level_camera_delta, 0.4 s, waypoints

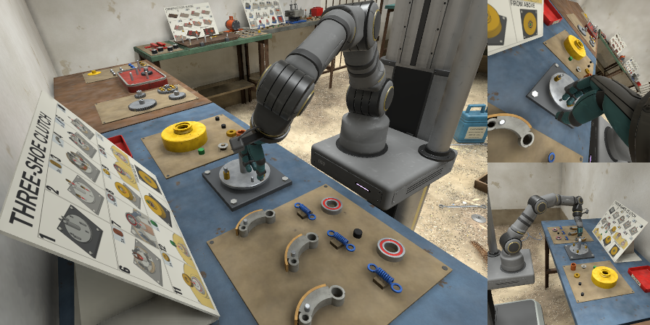R -2 321 468, 3 100 -1, -40 2 92, 24, tips 12 21 105, 20 58 105, 6 58 105. Base. Camera 405, -4 54 84, 100 8 0

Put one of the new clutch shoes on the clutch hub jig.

R487528442493483500499t500500500i500500500m500499500
